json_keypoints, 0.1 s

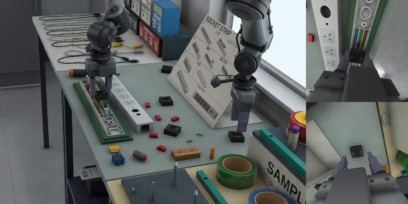R 471 -158 62, 0 0 -100, -24 -97 0, 64. L 102 144 68, 0 0 -100, -100 0 0, 43. Base. Camera -280 -1317 786, 33 83 -44, 94 -34 5
{"right": {"points": [470.5, -158.4, 182.0, 480.8, -117.3, 62.2, 460.7, -198.9, 61.9]}, "left": {"points": [101.6, 144.7, 188.1, 70.0, 144.5, 68.1, 133.1, 144.4, 68.0]}, "base": [0.0, 0.0, 0.000]}

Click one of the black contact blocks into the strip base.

{"right": {"points": [470.5, -158.5, 182.1, 480.7, -117.5, 62.2, 460.7, -199.1, 62.0]}, "left": {"points": [101.2, 145.8, 187.1, 74.2, 144.2, 67.2, 127.2, 144.1, 67.0]}}
